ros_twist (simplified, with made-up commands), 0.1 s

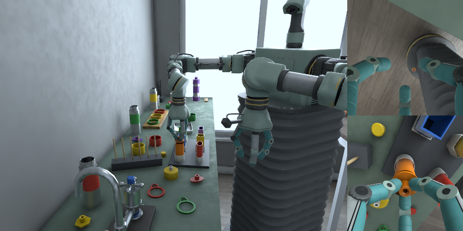R 470 -153 128, -1 0 -100, -83 56 1, 12, tips 0 -14 146, 13 7 147, -12 7 146. L 418 250 211, 0 0 -100, 42 -91 0, 46, tips 0 31 146, 27 -16 146, -27 -16 146. Base. Camera 868 748 546, -36 -88 -31, -92 39 -2

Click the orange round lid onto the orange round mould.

right_twist: {linear: {x: -0.005, y: -0.001, z: -0.040}, angular: {x: 0.00, y: 0.00, z: 0.00}}
right_gripper: {position: 0.000}
right_thumb: {thumb_x: 0.000, thumb_y: 0.000, thumb_z: 0.000}
right_index: {index_x: 0.000, index_y: 0.000, index_z: 0.000}
right_middle: {middle_x: 0.000, middle_y: 0.000, middle_z: 0.000}
left_twist: {linear: {x: 0.000, y: 0.000, z: 0.000}, angular: {x: 0.00, y: 0.00, z: 0.00}}
left_gripper: {position: 0.046}
left_thumb: {thumb_x: 0.000, thumb_y: 0.000, thumb_z: 0.000}
left_index: {index_x: 0.000, index_y: 0.000, index_z: 0.000}
left_middle: {middle_x: 0.000, middle_y: 0.000, middle_z: 0.000}
cmd_vel: {linear: {x: 0.000, y: 0.000}, angular: {z: 0.00}}
